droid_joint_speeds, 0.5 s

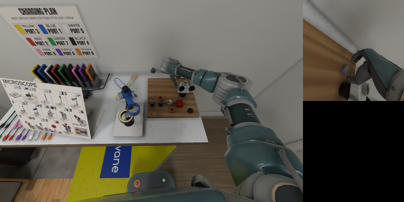R joints 72 28 -89 64 35 -81 63, 676 -250 70, -18 -38 -91, 91 -42 0, 56, tips 15 11 124, 24 82 125, 6 82 125, -10 40 66, -21 39 59. Torso joints 685. Base. Head -6 55. Camera 120 -15 639, 58 -6 -81, -10 -99 -1

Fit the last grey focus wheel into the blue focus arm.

[-0.11, 0.02, -0.01, -0.06, -0.07, 0.12, 0.04, 0.60, 0.000, 0.013, 0.000, 0.000, -0.016, 0.000, 0.000, -0.011, 0.000, 0.000, 0.000, 0.000, 0.000, 0.000, 0.000, 0.000, 0.000, 0.000, 0.000, 0.00, 0.00]
